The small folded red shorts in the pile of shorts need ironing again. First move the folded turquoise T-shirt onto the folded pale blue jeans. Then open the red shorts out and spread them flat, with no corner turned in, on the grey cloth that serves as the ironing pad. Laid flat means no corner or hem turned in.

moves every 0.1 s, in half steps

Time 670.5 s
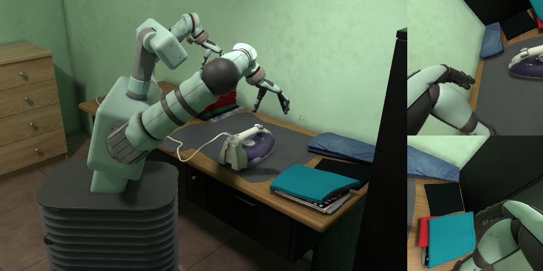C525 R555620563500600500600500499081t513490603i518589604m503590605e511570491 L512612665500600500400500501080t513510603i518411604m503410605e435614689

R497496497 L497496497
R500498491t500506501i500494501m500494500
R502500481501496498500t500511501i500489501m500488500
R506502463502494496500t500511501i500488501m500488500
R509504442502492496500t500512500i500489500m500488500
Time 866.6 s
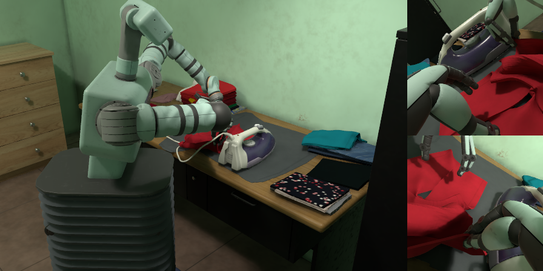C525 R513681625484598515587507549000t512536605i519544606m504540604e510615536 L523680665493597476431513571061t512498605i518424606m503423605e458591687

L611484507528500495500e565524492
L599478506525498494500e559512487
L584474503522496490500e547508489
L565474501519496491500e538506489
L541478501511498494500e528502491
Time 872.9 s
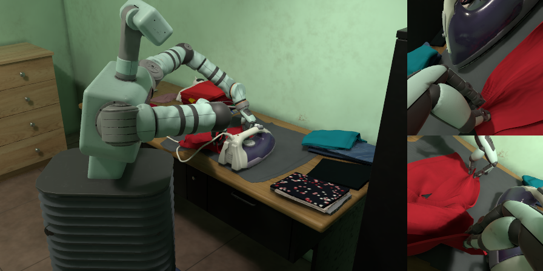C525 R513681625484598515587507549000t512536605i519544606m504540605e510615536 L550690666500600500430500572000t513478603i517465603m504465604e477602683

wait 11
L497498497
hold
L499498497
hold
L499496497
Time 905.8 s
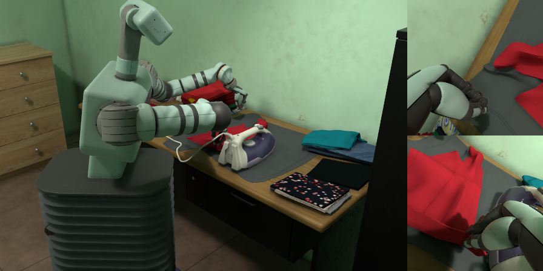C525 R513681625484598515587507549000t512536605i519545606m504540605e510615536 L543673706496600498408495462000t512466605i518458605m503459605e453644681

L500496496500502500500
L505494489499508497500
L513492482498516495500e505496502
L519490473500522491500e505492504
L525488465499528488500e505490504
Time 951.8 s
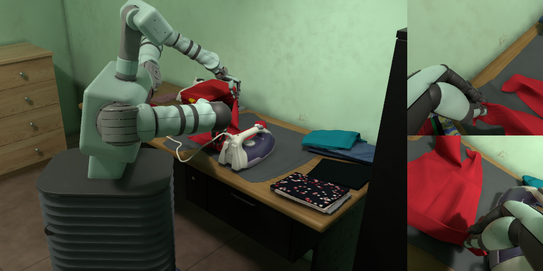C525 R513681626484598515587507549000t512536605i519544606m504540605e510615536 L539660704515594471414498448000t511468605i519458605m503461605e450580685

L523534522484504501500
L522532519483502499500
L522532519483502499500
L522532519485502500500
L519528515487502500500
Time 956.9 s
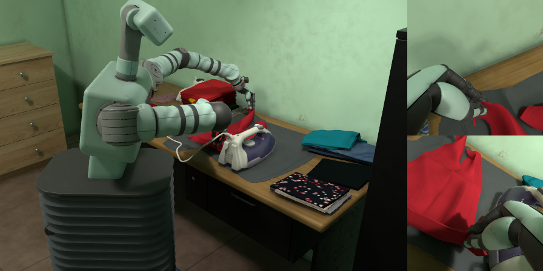C525 R513681625484598515587507549000t512536605i519544606m504540605e510615536 L559678716521588456437477425000t511468604i519458605m503461605e473608685

L494508504483500490500i495530481
L493510506487500494500
L491508505494502499500
L489508506501506503500i495530480m502515490
L489508506508508506500
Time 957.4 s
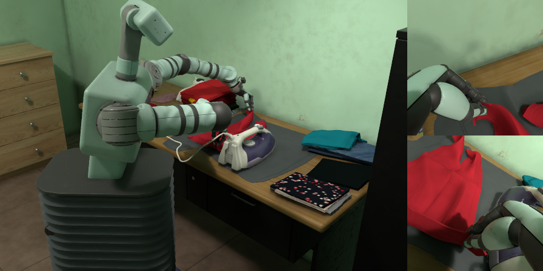C525 R513681625484598515587507549000t512536605i519544606m504540605e510615536 L557681718522582448435473429000t511468605i518459605m503461605e474615684

L490508507513508510500
Ri495467479 L493508506516510514500t508457471
L495508502518510515500
L498508499519510515500
L499504497516508514500
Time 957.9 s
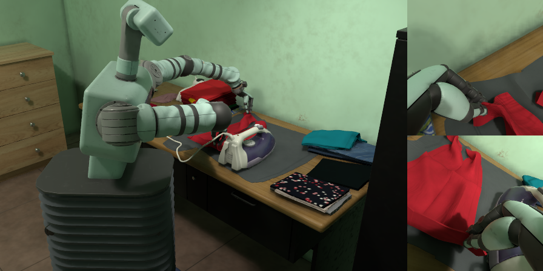C525 R513681625484598515587507549000t512536605i519544606m504540605e510615536 L556685721507591459432475431000t511468605i518459605m503461605e478616683

L497502497511506509500
hold
hold
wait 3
Lt508458472i495529481m502514491
Lt505471484i497517490m501504495
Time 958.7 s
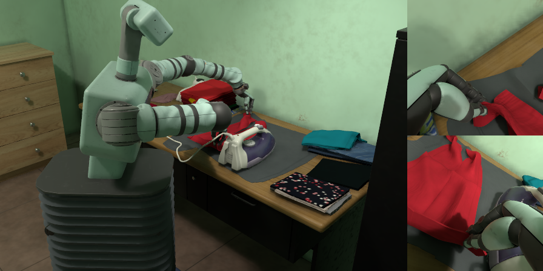C525 R513681625484598515587507549000t512536605i519544606m504540605e510615536 L556686721503593463431475432000t511468605i518459605m503461605e480615682

Lt502497497i499494499m500487499
Lt502515500i500481501m500477501
Lt502520500i499478499m501481499
Lt501520501i499480499m501484500
Lt500509500i499491499m500493499
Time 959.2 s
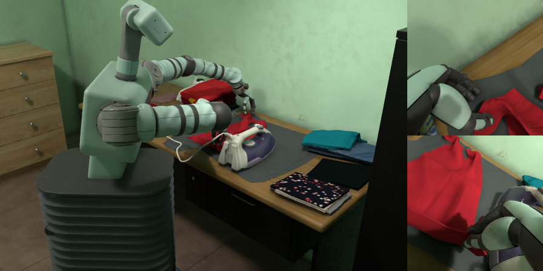C525 R513681625484598515587507549000t512536605i519544606m504540605e510615536 L556686721503593463431475432036t513485604i518436605m504437605e480615682

Li500498500m500497500
Lt500499500
Li500502501m500501501
hold
Li500501500
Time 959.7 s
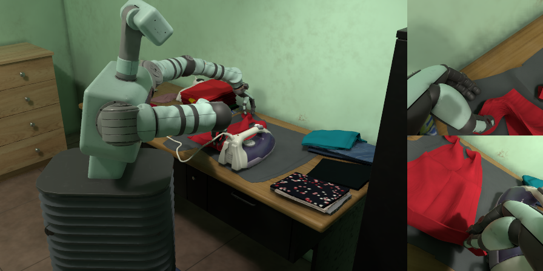C525 R513681625484598515587507549000t512536605i519544606m504540605e510615536 L556686721503593463431475432036t513485604i517436606m504436605e480615682

hold
hold
hold
hold
hold
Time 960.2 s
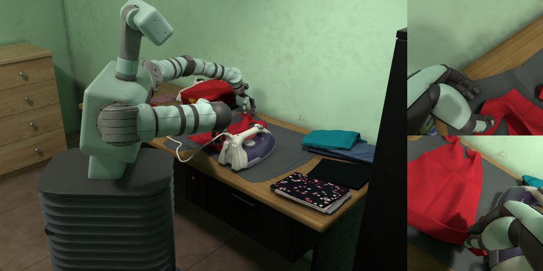C525 R513681625484598515587507549000t512536605i519544606m504540605e510615536 L556686721503593463431475432036t513485604i518437605m504437606e480615682

hold
hold
L497490497503500499500t500503500i500496500m500496499
L497484497506502501500t500509500i500491500m500491499
L497474497510502502500t500514500i500486500m500486500
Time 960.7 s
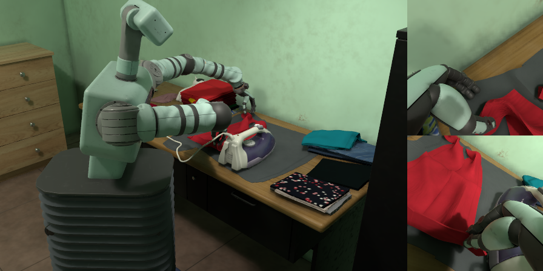C525 R513681625484598515587507549000t512536605i519544606m504540605e510615536 L556684721502594466431477432046t513490604i518431605m504431605e479614683

L497466492514504502500i500489500
L490462482521506503500t500507500
L482462472524508505500m500498500
L474468462524510505500
L467476452525512503500
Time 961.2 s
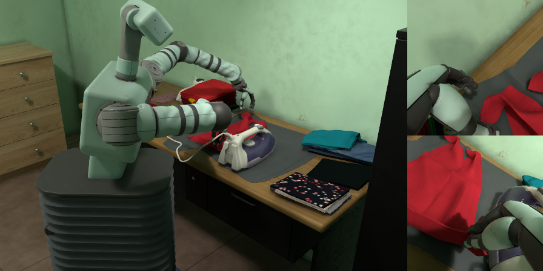C525 R513681625484598515587507549000t512536605i519544606m504540605e510615536 L551677715497599487426489433064t513499604i518422605m504422605e471601686

L465488447523514502500
L465496447519514502500
L464506448514510502500
L465512451512508503500
L469514457510508502500
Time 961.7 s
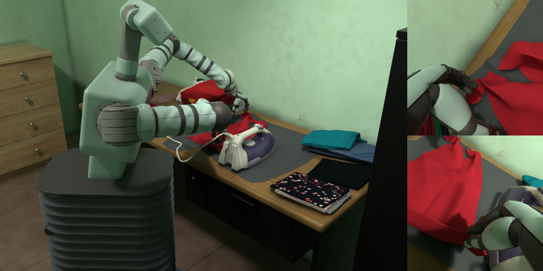C525 R513681625484598515587507549000t512536605i519544606m504540605e510615536 L542678702495600503420498440064t513499604i518422605m504422605e463593687

L475512464506508501500
L480508476504506502500
L487504485
L493500490502502501500
hold
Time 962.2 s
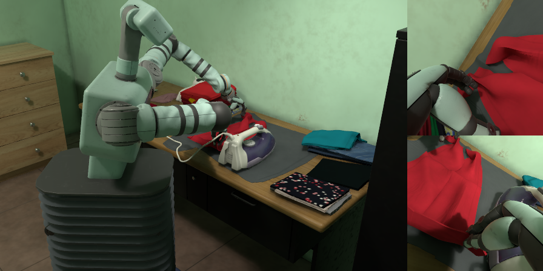C525 R513681625484598515587507549000t512536605i519544606m504540605e510615536 L539681698495600507417500444064t513499604i518422605m504422605e461593687

hold
L496504498496498498500
L496514500494498495500
L494524504492498494500
L494530504492498494500
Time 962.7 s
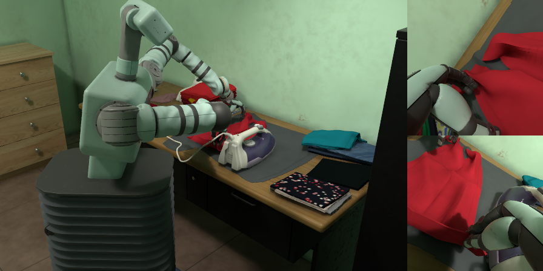C525 R513681625484598515587507549000t512536605i519544606m504540605e510615536 L538685698498600502418499442064t513499604i518422605m504422605e461594687

L495526502494498495500
L497520501
L496514500
L491508500500498500500
L488502501500494500500
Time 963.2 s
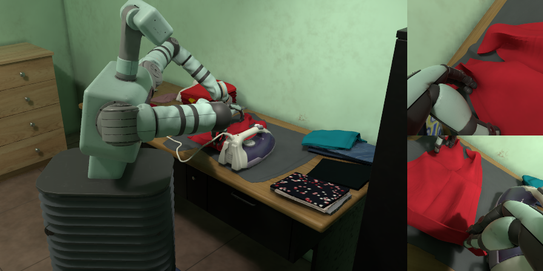C525 R513681625484598515587507549000t512536605i519544606m504540605e510615536 L537690699500600499419499441064t513499604i518422605m504422605e462597688

L485500504500490500500
L483500508500488500500
L481498509500486500500
L481498509502486501500
Ri495467479 L483498508500486500500m499501500
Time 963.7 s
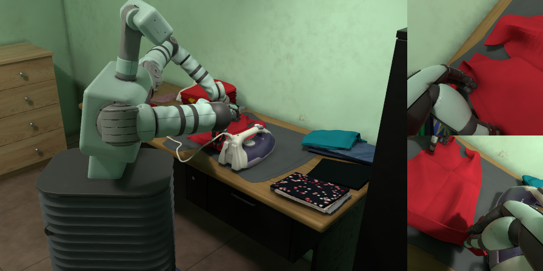C525 R513681625484598515587507549000t512536605i519544606m504540605e510615536 L534690701500600500427500432064t513499604i518422605m504422605e461596688

L485498504499488502500
L488498501
L493498501500496500500
L496500500500498500500
hold
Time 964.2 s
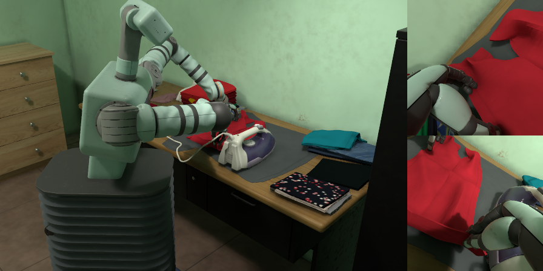C525 R513681625484598515587507549000t512536605i519544606m504540605e510615536 L532690702500600500430500429064t513499604i518422605m504422605e460596688

hold
Lt499500500
Li500501500
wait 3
L496494498m499501501
L496488498
L499480497
L504472495
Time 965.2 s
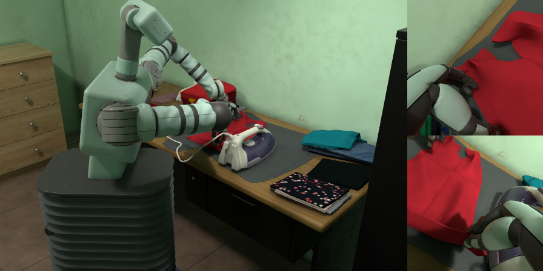C525 R513681626484598515587507549000t512536605i519544606m504540605e510615536 L532688702500600499430499429063t512499604i518423605m503423606e460594688

L513464495499502502500i500499500m500499499
L524458496m501499499
L537458497497504503500
L546458497496506505500
L552460493496506505500
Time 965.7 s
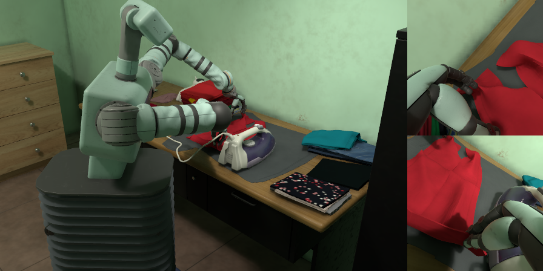C525 R513681625484598515587507549000t512536605i519544606m504540605e510615536 L542678701496600497427495431064t512499604i518422605m504422605e461593687

L554462492496508505500
L558470489496508505500
L557480486497508503500
L556488484497508503500
L554494483496508505500
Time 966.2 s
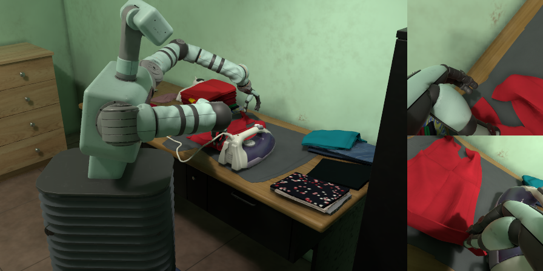C525 R513681625484598515587507549000t512536605i519544606m504540605e510615536 L558673698491599493423489438064t512499604i518422605m504422605e472599685

L550498483497506503500
L542498486499506502500
L529496489499504502500
L518496490499502502500
L507496494
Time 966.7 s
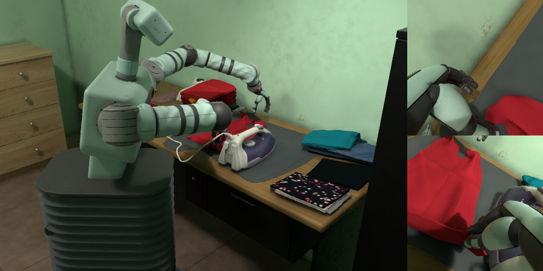C525 R513681625484598515587507549000t512536605i519544606m504540605e510615536 L567673695488599491421485441064t512499604i518422605m504422605e481604682

hold
hold
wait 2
L499502497497502503500t500494500i500506500m500505500
L497510497493504510500
L497522497490506517500m500505500
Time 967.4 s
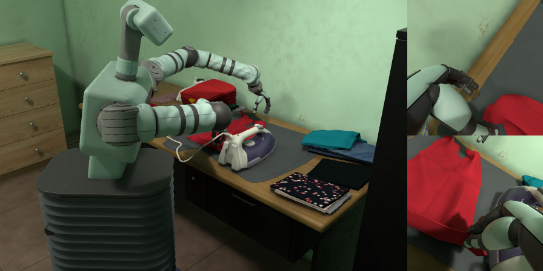C525 R513681625484598515587507549000t512536605i519544606m504540605e510615536 L567675695485598489420481443057t512496604i518426605m504426605e483606681

L498528495486508520500t500496500i500503500m500502500
L499530493488508517500t501485499i500510500m500505500
L498528495491506511500t500497500i500502500m500501500
L497524497t500501500i500499500m500501500
L495520498
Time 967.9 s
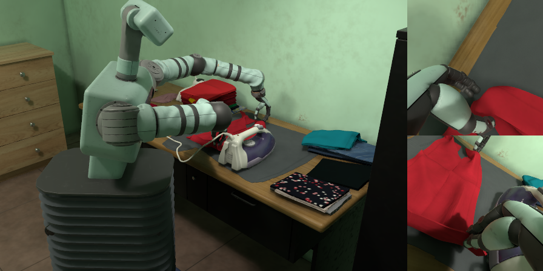C525 R513681625484598515587507549000t512536605i519544606m504540605e510615536 L566683694471594481421465450045t513488604i518432605m504429605e490613676

L494514495t500504500
L490510493
L487504490
L485496489
L486494492
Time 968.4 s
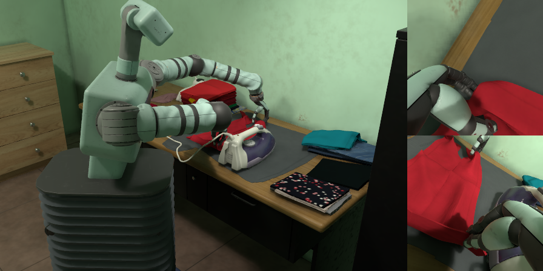C525 R513681625484598515587507549000t512536605i519544606m504540605e510615536 L564687692471594481421466450050t513492604i518429605m504429605e488613678

L490496493
L494496495
hold
hold
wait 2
L500492500
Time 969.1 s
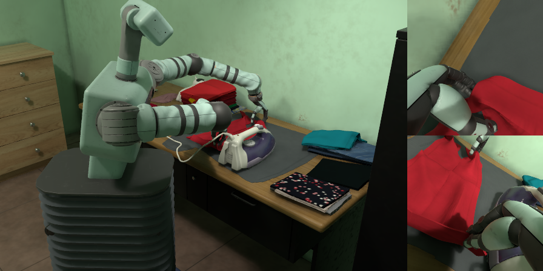C525 R513681625484598515587507549000t512536605i519544606m504540605e510615536 L563686692471594481421466450050t513492604i518429605m504429605e487613678

L502486501
L503480499503504499500e509492495
L501474498503508497500
L499470497503512493500
L496468494505518489500
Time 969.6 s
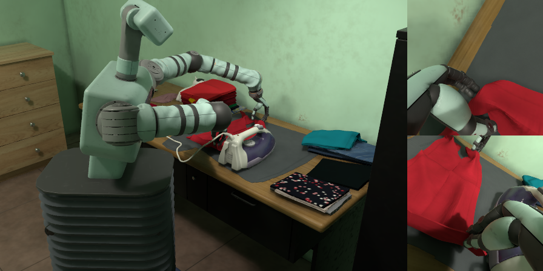C525 R513681625484598515587507549000t512536605i519544606m504540605e510615536 L564682692473595484417469454050t513492604i518429605m504429605e486610679

L493470492506522487500
Ri495467479 L492474490504526486500
L492480490503530488500
L492486490502530490500
L493492490500530491500
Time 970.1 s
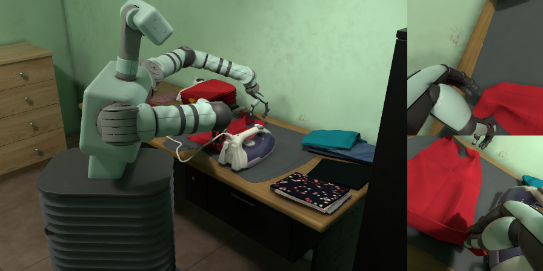C525 R513681625484598515587507549000t512536605i519544606m504540605e510615536 L563677691481598494405480475050t513492604i518429605m504429605e478605683

L493496490499532493500
L493496492499532493500
L493498492497530492500
L493500490499532493500
L495498491499532493500
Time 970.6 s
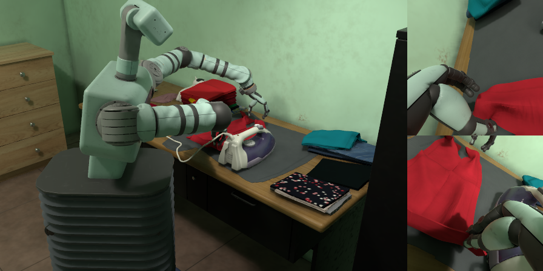C525 R513681625484598515587507549000t512536605i519544606m504540605e510615536 L562677689487599498401487505050t513492604i518429605m504429605e475607684

L495498491499532493500
L493498490499532493500
L493498492499532493500
L493498492500532491500
L493498490500532491500
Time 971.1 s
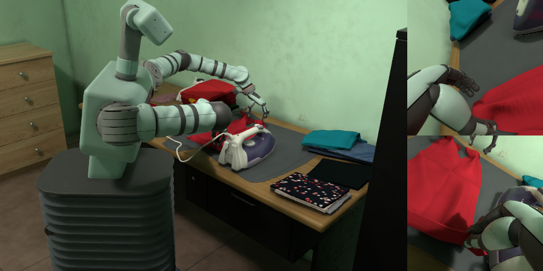C525 R513681625484598515587507549000t512536605i519544606m504540605e510615536 L561678687494600500406494535050t513492604i518429605m504429605e474611685

L493498490499530493500
L495498491498528495500
L496496494498524495500
L495496496500516496500
L495496496501510498500
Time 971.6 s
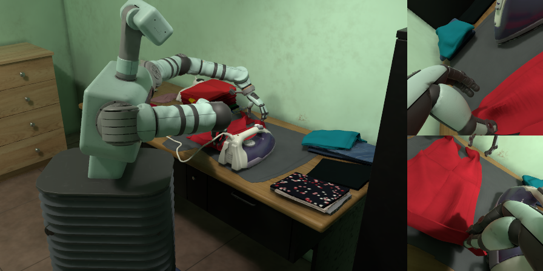C525 R513681625484598515587507549000t512536605i519544606m504540605e510615536 L560678686499600500417500556050t513492604i518429605m504429605e474615685

Le508502497
L497496497500502500500
hold
hold
hold
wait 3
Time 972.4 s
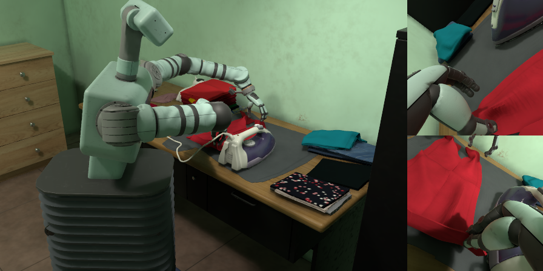C525 R513681625484598515587507549000t512536605i519544606m504540605e510615536 L560678686499600500419500558050t513492604i518429605m504429605e474614684

L498500499
L498506499500502500500
L499512497500504500500
L499518497501506498500
L499522497501506498500
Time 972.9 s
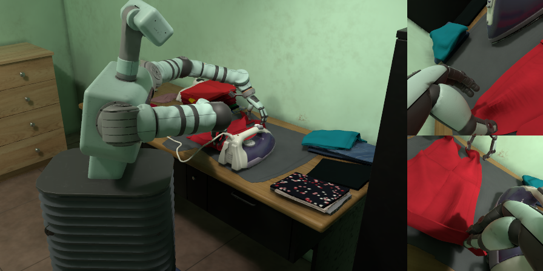C525 R513681625484598515587507549000t512536605i519544606m504540605e510615536 L560682686500600500421500561050t513492604i518429605m504429605e476617684

L498524499500506500500
L498522499500506500500
L499518497500506500500
L501512498
L499508497500502500500
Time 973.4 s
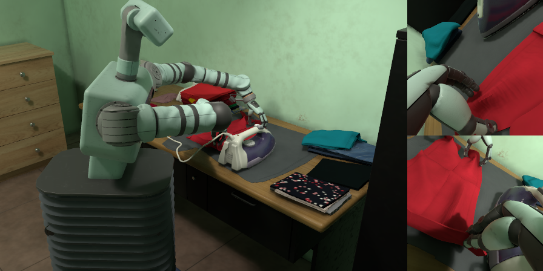C525 R513681625484598515587507549000t512536605i519544606m504540605e510615536 L561688686499600499423500564050t513492604i518429605m504429605e478622681

hold
hold
hold
Lt500494500i500505500m500505500
hold
Li500505500
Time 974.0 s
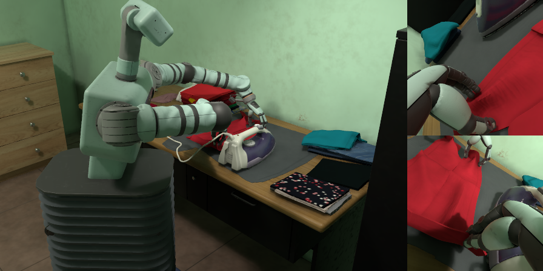C525 R513681625484598515587507549000t512536605i519544606m504540605e510615536 L561689686499600499424500565041t513487604i518433605m504433605e479623681

Lt500496500i500505500m500505500
Lt500496500i500505500m500505500
Lt500496500i500505500
Lt500496500i500505500m500505500
Lt500496500i500505500m500505500
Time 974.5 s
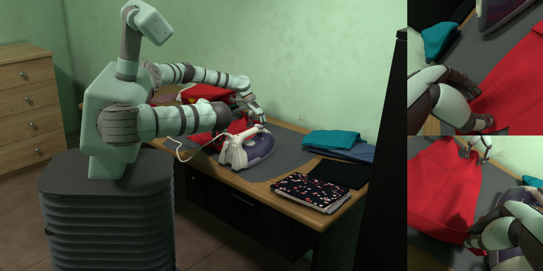C525 R513681625484598515587507549000t512536605i519544606m504540605e510615536 L561689686499600499424500565030t513482604i518440605m504440605e479623681

Lt500496500i500505500
Lt500496500i500505500m500505500
Lt500496500i500505500m500505500
Lt500496500i500505500
Lt500496500i500505500m500505500
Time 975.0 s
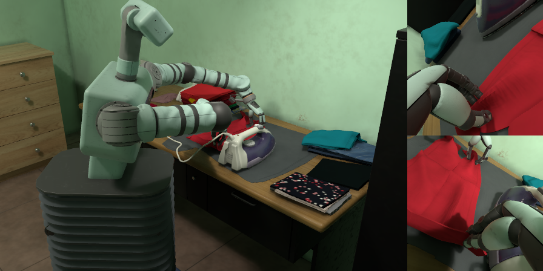C525 R513681625484598515587507549000t512536605i519544606m504540605e510615536 L561689686499600499424500565017t513477604i518448605m504446605e479623681

Lt500496500i500505500m500505500
Lt500496500i500506500m500505500
Lt500495500i500506500m500505500
Lt500495500i500506500m500505500
Lt500495500i500506499m500505500
